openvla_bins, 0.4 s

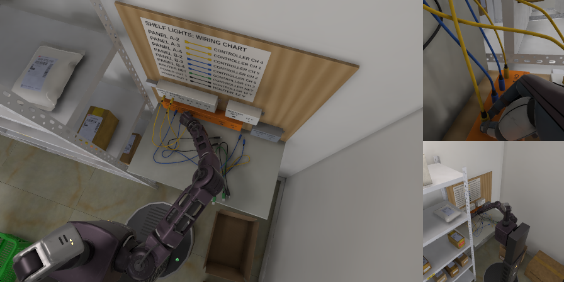R -107 -117 1126, 23 -37 90, -94 -33 10, 0, tips 13 30 104, 13 48 106, 6 38 53, -8 36 47, -18 35 43. Base. Camera 1977, 1 -33 -94

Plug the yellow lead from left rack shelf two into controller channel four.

128 128 128 128 128 128 0 126 112 135 125 144 136 128 128 128 128 128 128 128 128 128 128 128 128
